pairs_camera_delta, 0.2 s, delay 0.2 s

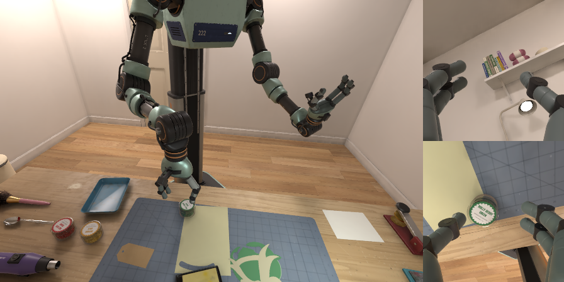R -100 167 597, -3 86 50, -95 -18 25, 69, tips 0 -44 146, 12 42 147, -12 42 147. L 372 -163 590, -12 -44 -89, -92 38 -6, 67, tips 0 43 146, 12 -42 147, -12 -42 147. Camera 542, 4 -86 -51

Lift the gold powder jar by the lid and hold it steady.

R: position x=-106 y=-10 z=-41 rotation rx=-13.4 ry=-7.8 rz=-3.5 grip=+1 thumb thumb_x=+0 thumb_y=+0 thumb_z=+0 index index_x=+0 index_y=+1 index_z=+0 middle middle_x=+0 middle_y=+1 middle_z=+0 | L: position x=-2 y=-1 z=+0 grip=+1 thumb thumb_x=+0 thumb_y=+1 thumb_z=+0 index index_x=+0 index_y=-1 index_z=+0 middle middle_x=+0 middle_y=+0 middle_z=+0
